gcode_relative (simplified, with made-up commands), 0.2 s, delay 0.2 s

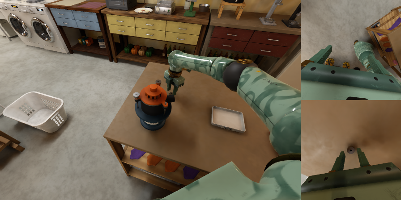R 582 -361 37, 1 0 -100, -98 -22 -1, 37. L 404 402 357, 0 0 -100, 0 -100 0, 110. Base. Head -23 48. Camera 122 -30 574, 61 -26 -74, -39 -92 0

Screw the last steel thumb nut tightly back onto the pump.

T1 G91 G1 X0.3 Y-0.5 Z-4.7
